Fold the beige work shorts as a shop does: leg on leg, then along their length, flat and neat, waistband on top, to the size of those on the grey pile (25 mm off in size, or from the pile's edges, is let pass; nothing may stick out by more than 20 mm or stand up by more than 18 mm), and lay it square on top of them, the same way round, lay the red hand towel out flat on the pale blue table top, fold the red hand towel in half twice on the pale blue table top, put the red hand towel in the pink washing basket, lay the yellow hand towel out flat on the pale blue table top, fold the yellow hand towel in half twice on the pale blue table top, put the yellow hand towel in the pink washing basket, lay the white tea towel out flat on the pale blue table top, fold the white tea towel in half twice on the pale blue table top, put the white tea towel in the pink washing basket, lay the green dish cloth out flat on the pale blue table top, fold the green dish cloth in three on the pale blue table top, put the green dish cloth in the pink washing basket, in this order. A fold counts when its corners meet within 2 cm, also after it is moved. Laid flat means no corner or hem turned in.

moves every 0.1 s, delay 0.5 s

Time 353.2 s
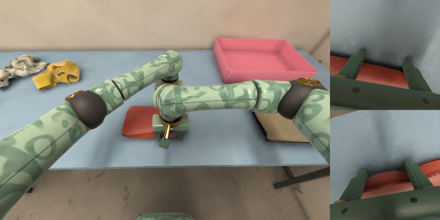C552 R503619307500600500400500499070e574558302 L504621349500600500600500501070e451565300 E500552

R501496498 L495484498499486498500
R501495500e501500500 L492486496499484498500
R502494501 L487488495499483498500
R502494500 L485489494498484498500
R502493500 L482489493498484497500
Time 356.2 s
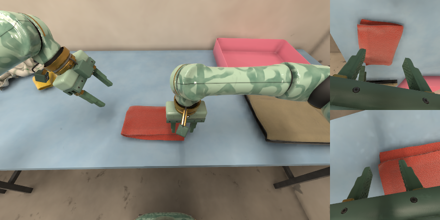C552 R514605310500600500400500499051e585548301 L450580326548587512505484599070e373553268 E500552

hold
hold
hold
R504515501500500500494
R507528502
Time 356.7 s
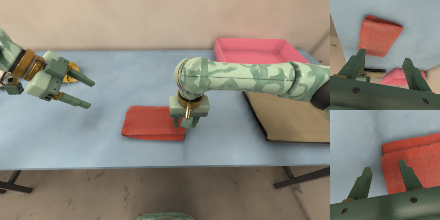C552 R516605314500600500400500499051e586548300 L444576321556581518490486598070e367550258 E500552

R506522501
R502507500
hold
hold
hold
hold
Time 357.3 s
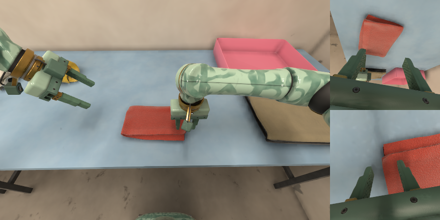C552 R517612314500600500400500499045e588554299 L444576321556581517490486598070e367550258 E500552

R500501499
hold
R500501500
R500501500
R500501500
R500501500
R500501500
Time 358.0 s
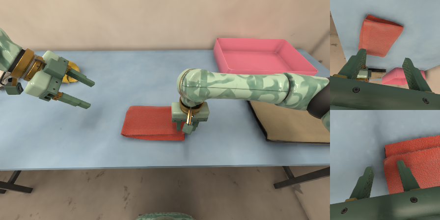C552 R517613314500600500400500499045e588554298 L444576321556581517490486598070e367550258 E500552

R500502499
hold
R500501499
R500501500
R500501500
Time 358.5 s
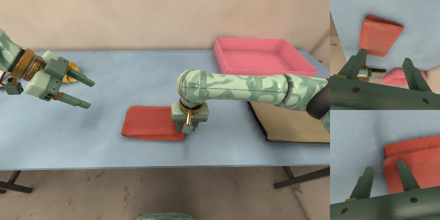C552 R517613315500600500400500499045e588554298 L444576321556581517490486598070e367550258 E500552

R500501500
R500501499
R500501499
R500501499
R500501500
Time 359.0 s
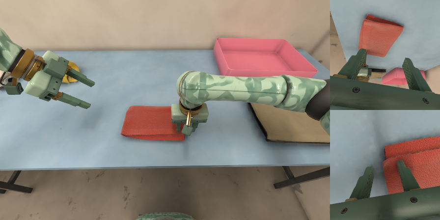C552 R517614315500600500400500499045e588555298 L444576321556581517490486598070e367550258 E500552

R500501500
R500502500
hold
hold
hold
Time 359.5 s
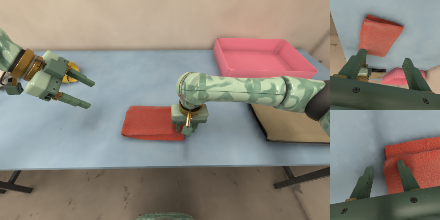C552 R517615315500600500400500499045e588556298 L444576321556581517490486598070e367550258 E500552

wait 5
R499500499500500500495
R498499499500500500490
R497499500
R497499500500500500495
R497500499
R498500499500500500495
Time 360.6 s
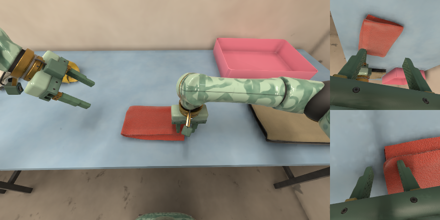C552 R517616315500600500400500499040e587556298 L444576321556581517490486598070e367550258 E500552

R497499500
R497499500500500500494
R497499499
R497499499501500500495
R497499500
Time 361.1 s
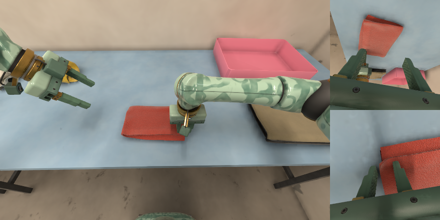C552 R516616314500600500400500499025e586556299 L444576321556581517490486598070e367550258 E500552

R497499500500500500496
R497500500
R497500500500500500497
R498499499
R498499499
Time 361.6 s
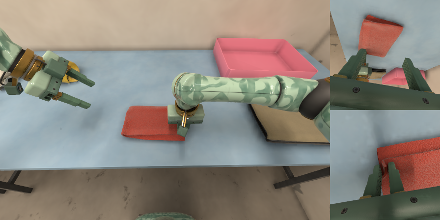C552 R514615314500600501400500499014e585556299 L444576321556581517490486598070e367550258 E500552

hold
hold
R500499500500500500495
hold
hold
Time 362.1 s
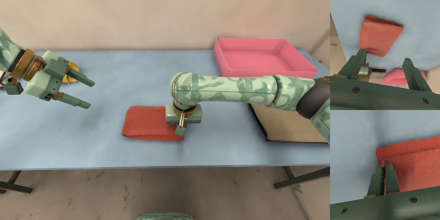C552 R513615314500600500400500499005e583555300 L444576321556581517490486598070e367550258 E500552

hold
R500500499
hold
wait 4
E500493
E500472
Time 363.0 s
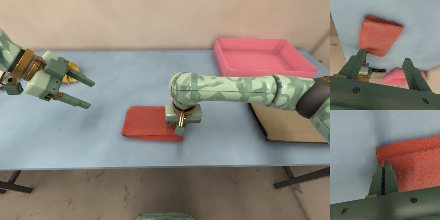C552 R513615315500600500400500499002e583555300 L444576321556581517490486598070e367550258 E500552

E500448
E500436
E500446
hold
hold
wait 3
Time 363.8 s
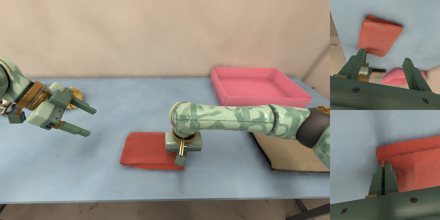C539 R513620312500600500400500499002e583560297 L444581319556581517490486598070e367555256 E500539

hold
R500498500
R498492501501498500500 L501499499500500499500
R496483503502495500500 L502498499500500497500
R494472504502491500500 L502497499500500496500
R493464506503489500500 L503497500500500495500
R493462507504488499500 L504497500500500494500
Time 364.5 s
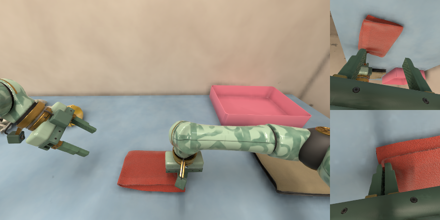C536 R513621312500600500400500499002e583561297 L444582319556581517490486598070e367556255 E500536

R495462508504488499500 L504496499500499494500
R496462509504487498500e495479503 L504495499500498494500
R499464509505487498500 L504496500500498494500
R500465510506486497500 L504496500499497494500
R501466511507486496500 L504495501499496495500
